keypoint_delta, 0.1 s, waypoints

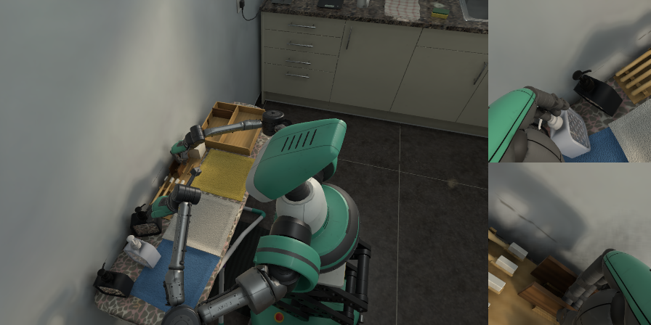R -336 1086 930, -1 100 1, -95 -1 31, 0, tips 14 38 124, 16 53 125, 4 53 124, -13 52 122, -28 50 109. L -289 911 541, 0 100 0, 95 0 -30, 96, tips 15 12 123, 21 -106 124, 4 -106 125, -13 -107 122, -28 -104 102. Base. Camera 1903, -4 76 65, 100 5 0

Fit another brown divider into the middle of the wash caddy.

R502496500496500501504500499t504529486i503484494m501495498r501494497l501499499 L500500500 B500500500
